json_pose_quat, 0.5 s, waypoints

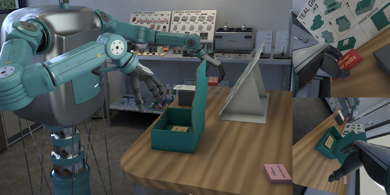R 479 -202 204, 33 -7 -94, 20 98 0, 92, tips 15 -7 125, 21 100 126, 4 100 125. L 534 552 78, 0 0 -100, -99 -16 0, 45, tips 15 -17 124, 22 -76 126, 4 -77 126. Base. Camera 830 -1115 539, -35 88 -31, 93 36 -5
{"right": {"position": [0.479, -0.202, 0.204], "rotation": [0.172, 0.099, 0.980, -0.019], "gripper": 0.092, "thumb": [0.015, -0.007, 0.125], "index": [0.021, 0.100, 0.126], "middle": [0.004, 0.100, 0.125]}, "left": {"position": [0.534, 0.552, 0.078], "rotation": [0.001, 0.761, -0.649, 0.000], "gripper": 0.045, "thumb": [0.015, -0.017, 0.124], "index": [0.022, -0.076, 0.126], "middle": [0.004, -0.077, 0.126]}, "base": [0.000, 0.000, 0.000]}

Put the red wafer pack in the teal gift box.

{"right": {"position": [0.478, -0.203, 0.203], "thumb": [0.015, -0.006, 0.125], "middle": [0.004, 0.101, 0.125]}, "left": {"position": [0.534, 0.552, 0.108], "rotation": [0.002, 0.756, -0.654, 0.000], "gripper": 0.031, "thumb": [0.015, -0.029, 0.123], "index": [0.021, -0.067, 0.125], "middle": [0.004, -0.073, 0.125]}, "base": [0.001, 0.000, 0.000]}
